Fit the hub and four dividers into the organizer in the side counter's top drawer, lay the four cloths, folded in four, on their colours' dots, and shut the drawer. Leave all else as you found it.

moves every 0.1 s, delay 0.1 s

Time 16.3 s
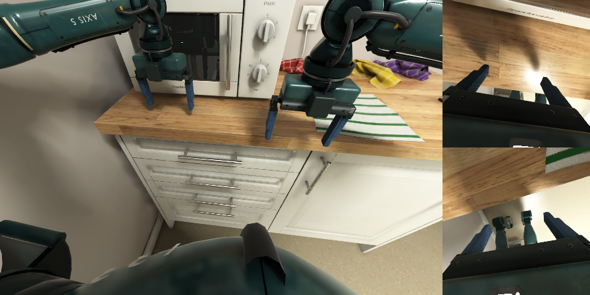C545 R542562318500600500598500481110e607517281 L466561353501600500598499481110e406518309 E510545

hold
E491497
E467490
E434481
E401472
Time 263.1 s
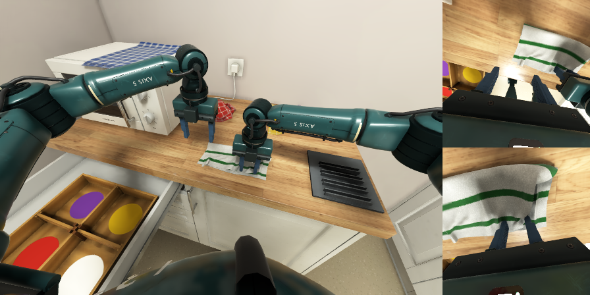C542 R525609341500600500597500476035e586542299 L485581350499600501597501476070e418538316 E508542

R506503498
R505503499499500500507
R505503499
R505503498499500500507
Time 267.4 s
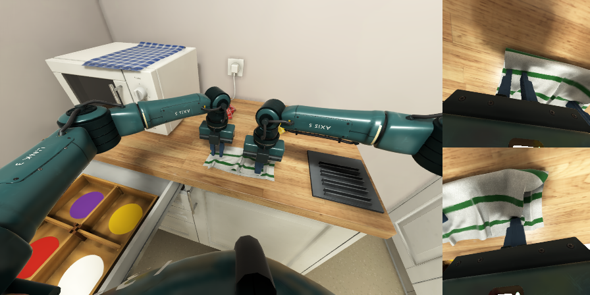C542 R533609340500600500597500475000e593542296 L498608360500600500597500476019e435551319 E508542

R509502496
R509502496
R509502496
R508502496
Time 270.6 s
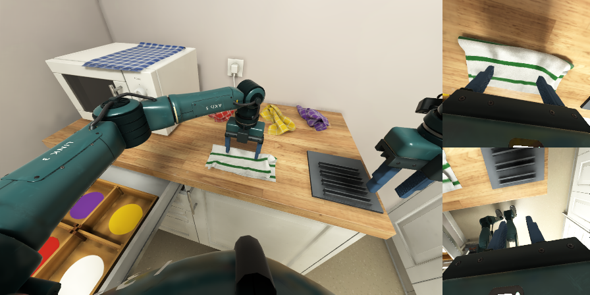C542 R582571295500600500597500476040e633532243 L520601353499600500596500470090e453547320 E508542

hold
hold
L500501500
L500507499
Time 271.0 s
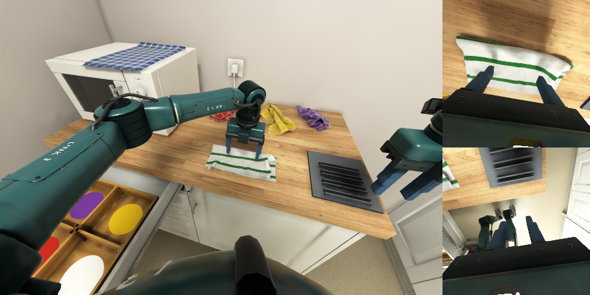C542 R583571294501600499597499476040e634532243 L521602353500600500596500470090e453547320 E508542

R500500500 L499514498
L499517498
L499515498
L500511498
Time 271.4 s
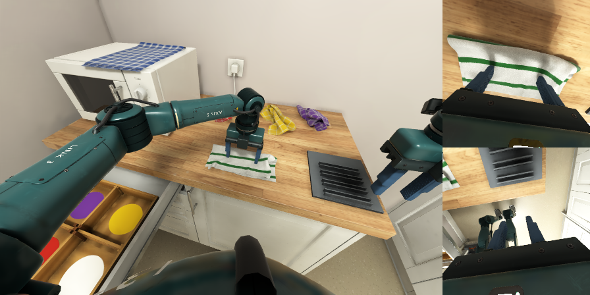C542 R583571294501600499597499476040e634532243 L520607352500600500596500470090e453549319 E508542

L500507500
L499505500
L499505500
hold
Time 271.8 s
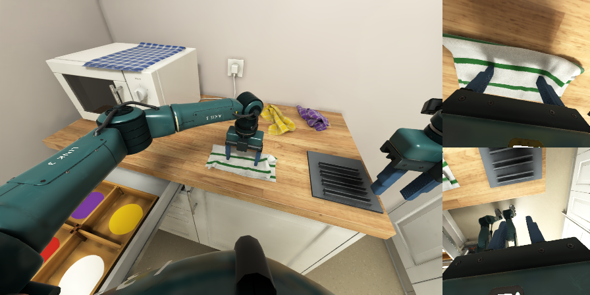C542 R583571294501600499597499476040e634532243 L520609352501600500596499470090e452551319 E508542

L499504500500500501495
hold
hold
hold
L499504500500500501494
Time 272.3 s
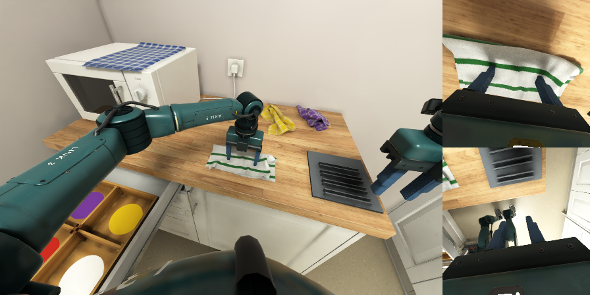C542 R583571294501600499597499476040e634532243 L520609352501600500596499470085e452551319 E508542

hold
hold
hold
L499504500500500501495
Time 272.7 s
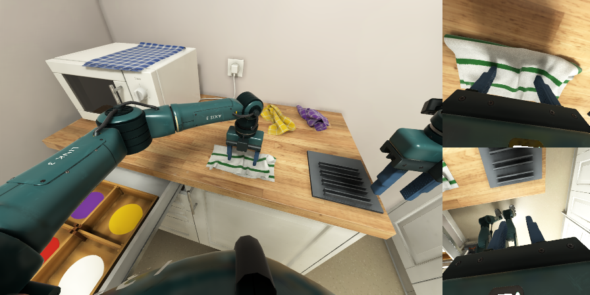C542 R583571294501600499597499476040e634532243 L521609352501600500596499470080e452551319 E508542

hold
hold
hold
L499504501500500501494
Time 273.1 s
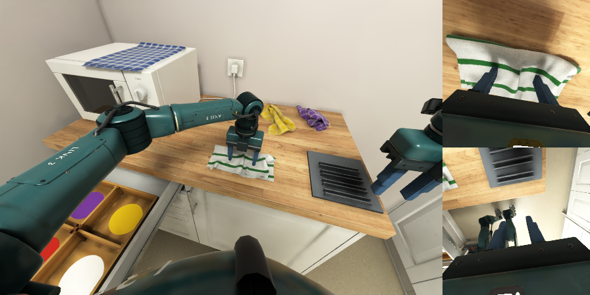C542 R583571294501600499597499476040e634532243 L521609352501600500596499470075e452551319 E508542

hold
hold
hold
L498504500500500501495
hold
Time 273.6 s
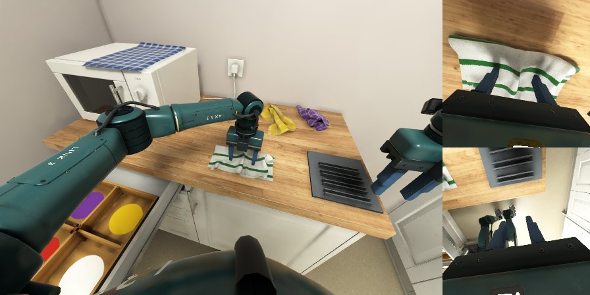C542 R583571294501600499597499476040e634532243 L521609352501600500596499470066e452551319 E508542

hold
hold
L499504501500500501495
hold
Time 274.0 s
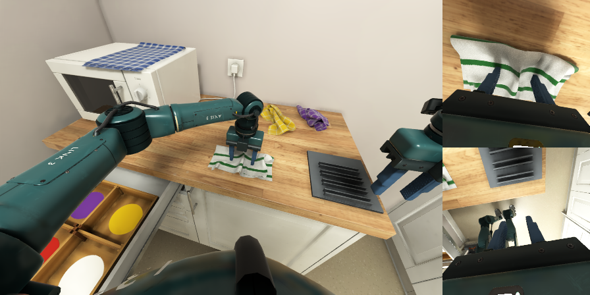C542 R583571294501600499597499476040e634532243 L521609352501600500595499470060e452551319 E508542

hold
hold
L498504500500499501495
hold
hold
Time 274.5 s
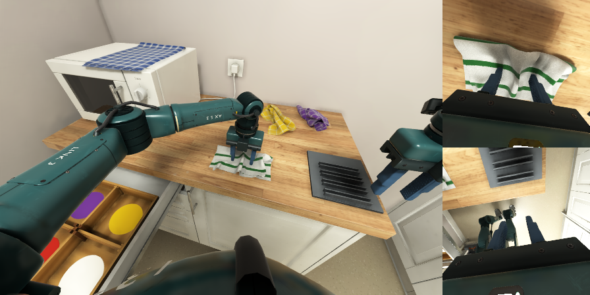C542 R583571294501600499597499476040e634532243 L521609352501600500596499471055e452551319 E508542

L499504501500500501497
L499504501500500501494
hold
L498504500500500501495
